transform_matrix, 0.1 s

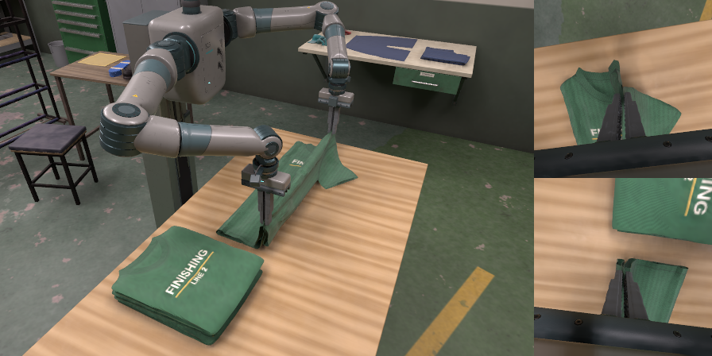R 471 -469 122, 1 0 -100, -99 16 -1, 5. L 568 148 122, 0 0 -100, 99 -16 0, 7. Base. Camera 720 -1303 872, -23 79 -57, 96 29 1
right matrix: -0.158 -0.987 0.011 0.471 -0.987 0.159 0.003 -0.469 -0.005 -0.010 -1.000 0.122; gripper: 0.005
left matrix: 0.159 0.987 0.004 0.568 0.987 -0.159 -0.005 0.148 -0.004 0.005 -1.000 0.122; gripper: 0.007
base: 0.000 0.000 0.000

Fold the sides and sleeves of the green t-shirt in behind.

right matrix: -0.159 -0.987 0.003 0.449 -0.987 0.159 0.003 -0.465 -0.004 -0.002 -1.000 0.150; gripper: 0.007
left matrix: 0.161 0.987 -0.002 0.546 0.987 -0.161 -0.002 0.152 -0.002 -0.001 -1.000 0.149
